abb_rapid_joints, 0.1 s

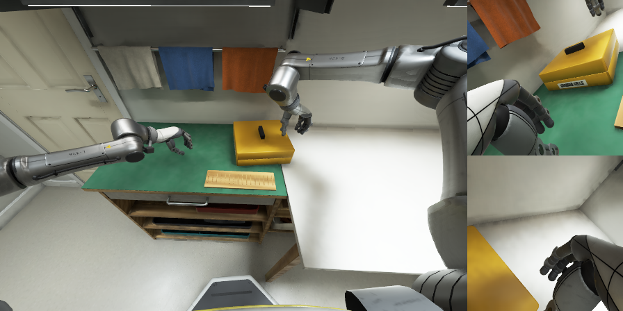R joints 95 58 -91 91 -107 99 -56, 644 -274 179, 2 0 -100, 30 -95 0, 55, tips 13 15 134, 25 87 135, 6 87 135, -11 87 131. L joints 54 68 -67 116 61 -27 26, 652 176 91, 12 -27 -96, -69 67 -28, 24, tips 15 -31 135, 25 -70 136, 6 -71 135, -11 -71 132. Torso joints 665. Base. Head -4 45. Camera 137 -4 565, 70 -5 -72, -6 -100 0
T_ROB_R: MoveAbsJ [95.5,57.7,-90.6,91.4,-106.5,99.5,-56.5], vmax, fine, tool0;
T_ROB_R: g_MoveTo 54.9;
T_ROB_R: Set_thumb [12.8,15.5,134.1];
T_ROB_R: Set_index [24.7,86.6,135.2];
T_ROB_R: Set_middle [6.3,86.6,135.5];
T_ROB_R: Set_ring [-11.0,87.2,131.2];
T_ROB_L: MoveAbsJ [54.5,68.0,-66.7,115.5,61.4,-27.2,26.2], vmax, fine, tool0;
T_ROB_L: g_MoveTo 23.6;
T_ROB_L: Set_thumb [15.3,-30.7,134.5];
T_ROB_L: Set_index [25.2,-70.3,135.8];
T_ROB_L: Set_middle [6.2,-70.8,135.2];
T_ROB_L: Set_ring [-11.1,-71.2,131.5];
Set_torso [664.9];
Set_base [0.0,0.0,0.0];
Set_head [-3.7,45.4];

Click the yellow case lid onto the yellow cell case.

T_ROB_R: MoveAbsJ [95.4,65.1,-90.8,99.9,-107.7,97.3,-59.8], vmax, fine, tool0;
T_ROB_R: g_MoveTo 57.8;
T_ROB_R: Set_thumb [12.9,13.9,134.1];
T_ROB_R: Set_index [24.8,88.0,135.2];
T_ROB_R: Set_middle [6.3,87.9,135.5];
T_ROB_R: Set_ring [-11.0,88.6,131.2];
T_ROB_L: MoveAbsJ [54.5,68.0,-66.7,115.5,61.3,-27.3,26.2], vmax, fine, tool0;
T_ROB_L: g_MoveTo 24.0;
T_ROB_L: Set_thumb [15.4,-30.5,134.6];
T_ROB_L: Set_index [25.3,-70.4,135.8];
T_ROB_L: Set_middle [6.2,-71.2,135.9];
Set_base [0.0,-0.1,0.0];
